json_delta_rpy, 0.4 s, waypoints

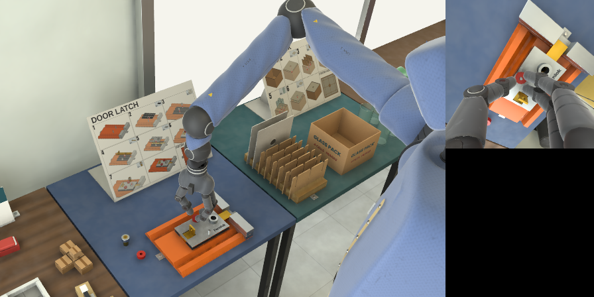R 674 -108 73, -1 -1 -100, -98 -19 1, 12, tips 0 -18 177, 15 17 178, -15 16 178. Base. Camera 73 862 1283, 37 -68 -64, -85 -52 7

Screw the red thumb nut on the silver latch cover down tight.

{"arm": {"position": {"x": -1.0, "y": 1.5, "z": 1.0}, "rotation": {"roll": 0.5, "pitch": 0.4, "yaw": 45.2}, "thumb": {"thumb_x": 0.0, "thumb_y": -0.1, "thumb_z": 0.0}, "index": {"index_x": 0.0, "index_y": -0.2, "index_z": 0.7}, "middle": {"middle_x": 0.0, "middle_y": 0.4, "middle_z": 0.0}}, "base": {"forward": 0.0, "left": 0.1, "turn_left": 0.0}}
